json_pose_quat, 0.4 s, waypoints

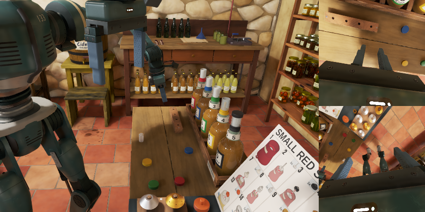R 526 -69 508, 0 0 -100, 0 -100 0, 110. L 328 474 187, 22 15 -96, 55 -83 -1, 33. Base. Camera 813 -419 655, -44 77 -45, 86 51 3
{"right": {"position": [0.526, -0.069, 0.508], "rotation": [0.000, -1.000, 0.000, 0.000], "gripper": 0.110}, "left": {"position": [0.328, 0.474, 0.187], "rotation": [0.041, -0.949, -0.285, -0.127], "gripper": 0.033}, "base": [0.000, 0.000, 0.000]}

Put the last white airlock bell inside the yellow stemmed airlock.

{"left": {"position": [0.287, 0.355, 0.085], "rotation": [0.031, -0.966, -0.221, -0.128]}}
